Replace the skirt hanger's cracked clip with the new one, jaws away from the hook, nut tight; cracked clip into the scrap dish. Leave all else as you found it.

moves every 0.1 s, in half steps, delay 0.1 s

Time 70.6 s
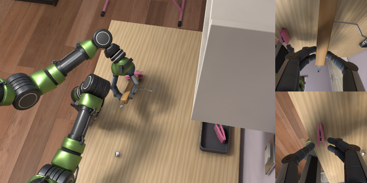C556 R439813435501600500591499460033t500475645i512525646m488524646e423778349 L477796446506581442598485490022t500520645i512482646m488481646e387762427

R498534498
R498520498
R498508498500500500500
hold
hold
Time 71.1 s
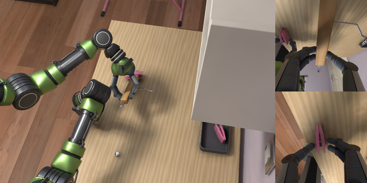C556 R438819435501600500591499460033t500475645i512525646m488524646e423778348 L477796446506581442598485490022t500520645i512482646m488481646e387762427

hold
R500500498t500507500i500492500m500493500
Rt500501500i500499500m500500501
R500500500t500506498i500495499m500495499
Rt500504500i500496500m500496500
Rt500503501
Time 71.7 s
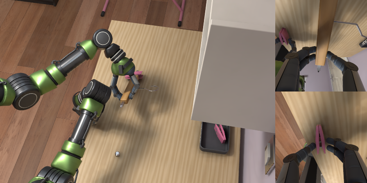C556 R439820435500600500591500460024t500479644i512521646m488521646e423778348 L477796446506581442598485490022t500520645i512482646m488481646e387762427

R500498498500502500500t500502502i500497501m500497501
Rt500498500i500496500m500499500
R500496498t500503499i500498499m500498499
R498480498502498500500t500510496i500494497m500493497
R498460496504496498500t500517493i500491496m500489496
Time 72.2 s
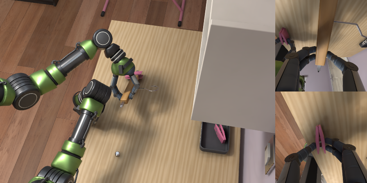C556 R439819435500600500591500459019t500481645i512517646m488517646e423778348 L477796446506581442598485490022t500520645i512482646m488481646e387762427

R496446486512488490500t500516493i500489496m500488496
R494444474520478480500t500515494i500488496
R494450456532466468500
R496454442538456458500m500487496
R504456430542446448500t500514495
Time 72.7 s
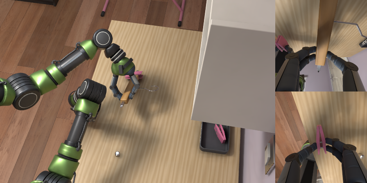C556 R438810432509599510595495468016t500483644i512517646m488517646e420781344 L477796446506581442598485490022t500520645i512482646m488481646e387762427

R512454426542440442500
R522454424540436438500
R530454428536434436500
R540454434530432434500
R548452442526430432500
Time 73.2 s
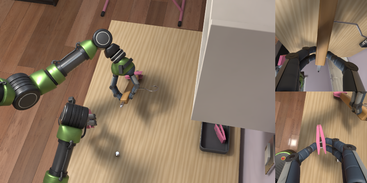C556 R442801418534581548592461502016t500483644i512517646m488517646e412790321 L477795445506581442598485490022t500520645i512482646m488481646e388762427

R558450450520430432500
R564446458514430430500
R572444470508430430500
R576444480502430432500
R582446495496432434500
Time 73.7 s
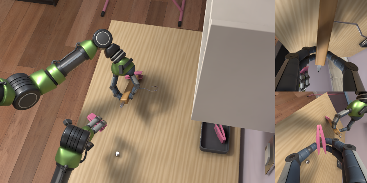C556 R456789409534553578548419534016t500483644i512517646m488517646e409792309 L477795445506581442598485490022t500520645i512481646m488481646e388762427

R582452509492436438500
R572464524490446448500
R558478536490458458500
R538496540494474472500
R522506538
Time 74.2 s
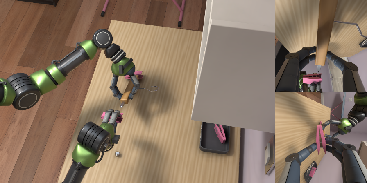C556 R470781412520547586501412547016t500483644i512517646m488517646e416790317 L477796445506581442598485490022t500520645i512481646m488481646e388762427

R508508526
hold
R498500502500500500500
hold
hold
hold
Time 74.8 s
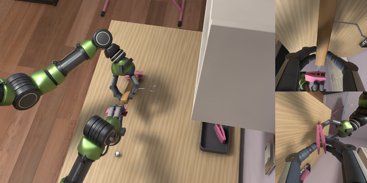C556 R473782417518547587492413548016t500483644i512517646m488517646e418789320 L477796445506581442598485490022t500520645i512482646m488481646e388762427

hold
hold
R496498500
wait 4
R500502500506500498500
R502506504510500498500
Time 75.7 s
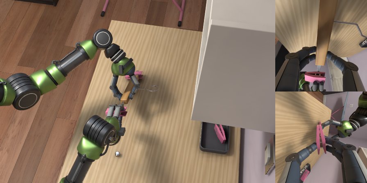C556 R473782417518546587492413548016t500483644i512517646m488517646e418789320 L477796445506581442598485490022t500520645i512482646m488481646e388762427

R502508506510500498500
R502506508
R502506510
R500504512
R500506512
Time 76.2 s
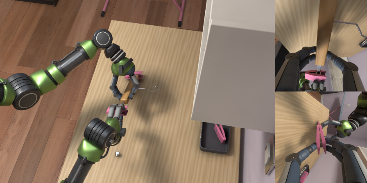C556 R473783419518542589492411544016t500483644i512517646m488517646e417790318 L477796445506581442598485490022t500520645i512482646m488481646e388762427

R500504510
R500506510
R502504510
R502506510
R502504510
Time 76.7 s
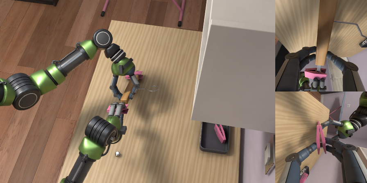C556 R474785421518542589492411544016t500483644i512517646m488517646e418790319 L477796445506581442598485490022t500520645i512481646m488481646e388762427

R500504510
R500504512
R500504512
R502506510
R502504510t500513495m500487495
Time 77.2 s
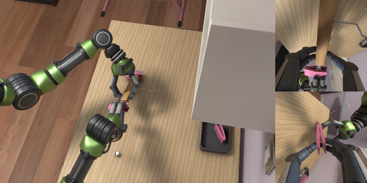C556 R474786424518542589492411544016t500483644i512517646m488517646e418789321 L477796445506581442598485490022t500520645i512482646m488481646e388762427

R500504510
R500504510
R500506510
R500506510
R500504510
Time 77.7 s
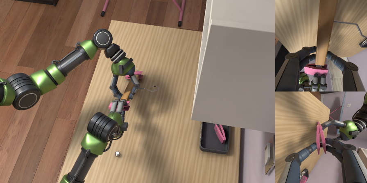C556 R475787426518542589492411544016t500483644i512517646m488517646e419789322 L477796445506581442598485490022t500520645i512482646m488481646e388762427

R500504510
R502504512
R502506512
R502504510
R500502506
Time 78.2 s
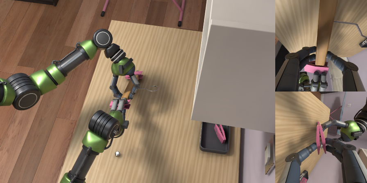C556 R475789429518542589492411544016t500483644i512517646m488517646e420788324 L477796445506581442598485490022t500520645i512482646m488481646e388762427

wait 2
Rt500510497i500491497m500490496
Rt500503499i500497499m500496499
Rt500499500i500501500m500501500
R498498496t500498500i500502500m500502500
R494490482t500497500i500503500m500503500
R490480462500498498500t500496500i500504500m500504500
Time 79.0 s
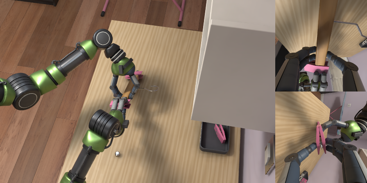C556 R475789429518542589492411544021t500481645i512519646m488519646e420788324 L477796445506581442598485490022t500520645i512481646m488481646e388762427

R486474434492488490500t500495500i500505500m500505500
R483474416484476480500
R483488404470460466500
R485502406460446458500
R487518414450438454500
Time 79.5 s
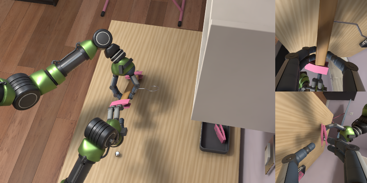C556 R472786413509552585469420552031t500475645i512524646m488524646e417790318 L477796445506581442598485490022t500520645i512482646m488481646e388762427

R490528424446434454500t500499500
R490536438442434456500
R490540450440434460500
R492544462436434464500
R494548472434434466500
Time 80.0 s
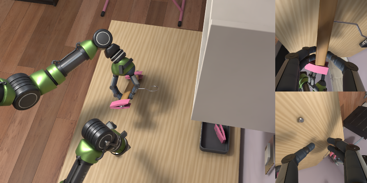C556 R470794400495581558424459551032t500474645i512524646m488524646e417790319 L477796445506581442598485490022t500520645i512481646m488481646e388762427

R494554482432436470500
R494558492432438472500
R496560502436446476500
R496560508444454480500
R498556508458468486500
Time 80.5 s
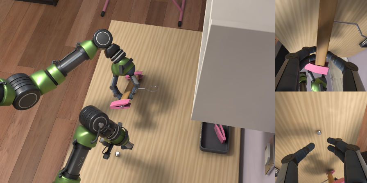C556 R470805397496599517404491527032t500474645i512524646m488524646e418788325 L477796445506581442598485490022t500520645i512482646m488481646e388762427

R498550506472478492500
R500534502
hold
hold
hold
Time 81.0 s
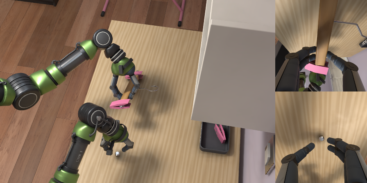C556 R470813398500600500401500515032t500474645i512524646m488524646e417788328 L477796445506581442598485490022t500520645i512482646m488481646e388762427

hold
R498470498m500499500
R498448498t500506499i500496499m500495499
R498452498t500501500i500499500m500499500
R498482496t500506499i500495499m500495499
R498526496t500500501i500500501m500500501
